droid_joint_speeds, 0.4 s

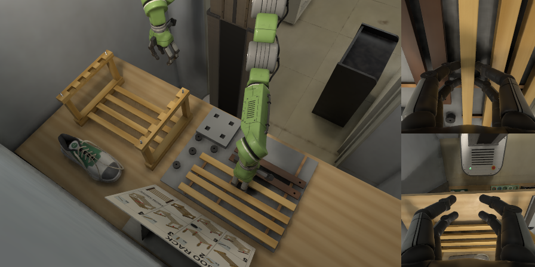R joints -17 -59 43 124 128 138 54, 222 -155 145, 0 0 -100, 0 100 0, 42, tips 18 -29 147, 18 29 147, -18 29 147, -18 -28 147. L joints 24 -7 51 43 147 105 -57, 467 374 28, 0 0 -100, 100 1 0, 22, tips 18 18 147, 18 -20 147, -18 -19 147, -18 19 147. Torso joints 830. Base. Camera 835 484 1024, -39 -31 -87, -56 83 -4

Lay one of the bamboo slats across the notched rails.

[0.00, 0.00, 0.00, 0.00, 0.00, 0.00, 0.00, 0.67, 0.000, 0.000, 0.000, 0.000, 0.000, 0.000, 0.000, 0.000, 0.000, 0.000, 0.000, 0.000, 0.00, -0.05, 0.09, 0.03, -0.05, 0.09, -0.05, 0.95, 0.000, -0.019, -0.009, 0.000, 0.024, -0.011, 0.000, 0.025, -0.012, 0.000, -0.021, -0.010, 0.000, 0.000, 0.000, 0.000]
